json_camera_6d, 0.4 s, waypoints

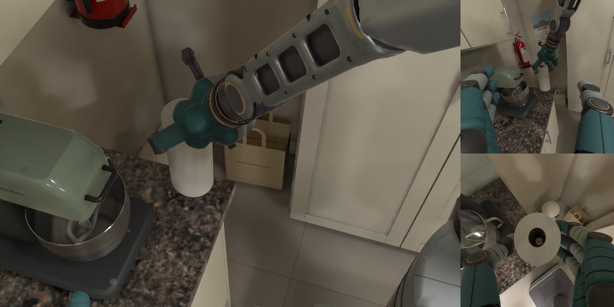R -87 -53 1062, -37 12 92, 81 -45 38, 94, tips 0 -61 232, 37 53 235, 0 61 234, -37 56 235. L -79 227 674, -7 -76 65, 98 7 18, 202, tips 0 120 232, 37 -117 234, 0 -117 234, -37 -117 234. Camera 1968, -3 -59 -81
{"right": {"position": [-0.087, -0.053, 1.062], "rotation": [-0.466, -0.882, -0.067, 0.805, -0.455, 0.380], "gripper": 0.094, "thumb": [0.000, -0.061, 0.232], "index": [0.037, 0.053, 0.235], "middle": [0.000, 0.061, 0.234], "ring": [-0.037, 0.056, 0.235]}, "left": {"position": [-0.079, 0.227, 0.674], "rotation": [0.187, -0.646, -0.740, 0.980, 0.073, 0.184], "gripper": 0.202, "thumb": [0.000, 0.120, 0.232], "index": [0.037, -0.117, 0.234], "middle": [0.000, -0.117, 0.234], "ring": [-0.037, -0.117, 0.234]}}

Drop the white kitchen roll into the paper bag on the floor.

{"right": {"position": [-0.064, -0.151, 1.170], "rotation": [-0.248, -0.968, -0.021, 0.945, -0.247, 0.213], "gripper": 0.079, "thumb": [0.000, -0.052, 0.231], "index": [0.037, 0.047, 0.234], "middle": [0.000, 0.057, 0.234], "ring": [-0.037, 0.053, 0.234]}, "left": {"position": [-0.080, 0.227, 0.674], "rotation": [0.188, -0.646, -0.740, 0.980, 0.074, 0.184], "gripper": 0.202, "thumb": [0.000, 0.120, 0.232], "index": [0.037, -0.117, 0.234], "middle": [0.000, -0.117, 0.234], "ring": [-0.037, -0.117, 0.234]}}
